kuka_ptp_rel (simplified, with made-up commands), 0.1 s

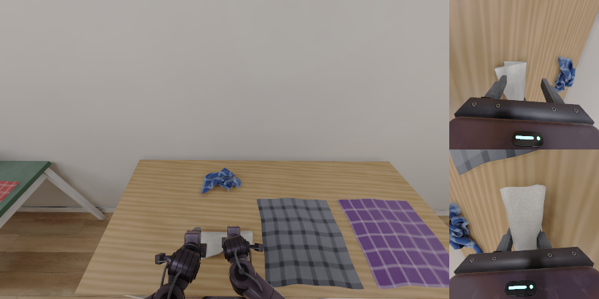R joints -10 10 -49 93 37 -57 -76, 373 -34 853, 42 0 -91, -91 0 -42, 43. L joints -8 35 -63 119 50 -62 -70, 337 103 939, 52 0 -85, 85 0 52, 73. Torso joints 921. Base. Head 0 45. Camera 134 1 1635, 71 0 -71, 0 -100 0

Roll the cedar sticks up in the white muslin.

R: PTP_REL {A1 -0.18, A2 0.57, A3 -1.18, A4 0.08, A5 1.41, A6 2.15, A7 0.12}
R: GRIP(39.8)
L: PTP_REL {A1 -1.19, A2 -1.59, A3 4.14, A4 0.23, A5 -5.09, A6 -3.23, A7 0.97}
